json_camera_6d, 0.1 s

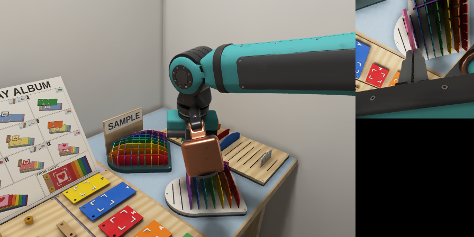R 29 93 644, -3 84 53, 100 1 4, 1. Base. Camera 482, 3 -90 -44
{"arm": {"position": [0.029, 0.093, 0.644], "rotation": [-0.027, -0.536, 0.844, 0.999, 0.010, 0.038], "gripper": 0.001}, "base": [0.000, 0.000, 0.000]}

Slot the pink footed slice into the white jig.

{"arm": {"position": [0.014, 0.137, 0.654], "rotation": [-0.071, -0.529, 0.846, 0.997, -0.006, 0.079], "gripper": 0.000}, "base": [0.000, 0.000, 0.000]}
